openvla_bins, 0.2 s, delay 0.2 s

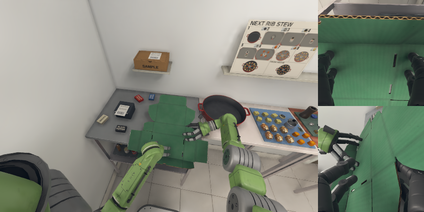R 166 173 783, -91 33 26, 15 -33 93, 55, tips 19 -35 146, 18 36 147, -18 34 147, -18 -35 147. L -10 269 776, 8 27 96, -98 -13 12, 126, tips 18 74 147, 18 -74 147, -18 -74 146, -18 75 146. Base. Camera 756, 0 -70 -72

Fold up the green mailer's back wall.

128 133 131 144 127 121 89 128 128 128 128 128 128 128 128 128 128 128 128 128 127 128 103 126 131 255 128 128 128 128 128 128 128 128 128 128 128 128 128 128 128
